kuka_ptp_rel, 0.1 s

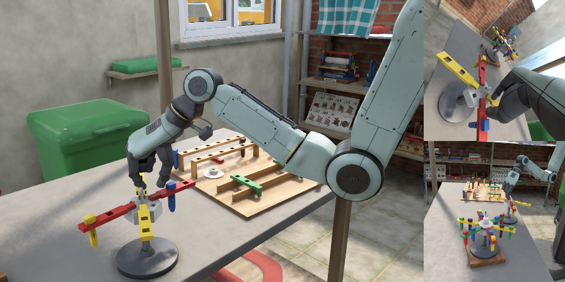R joints -42 10 111 11 -82 -37, 458 391 188, 23 -5 -97, 23 97 0, 10, tips 20 35 149, 21 77 151, 8 52 88, -13 48 79. Torso joints 776. Base. Camera -337 587 582, 86 -38 -34, -41 -91 -2

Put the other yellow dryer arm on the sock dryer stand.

PTP_REL {A1 2.56, A2 -0.01, A3 1.64, A4 2.26, A5 -2.32, A6 -2.49}
GRIP(10.1)
SET_middle({middle_x 0.2, middle_y -0.2, middle_z 1.0})
SET_ring({ring_x 0.0, ring_y -0.3, ring_z 1.2})
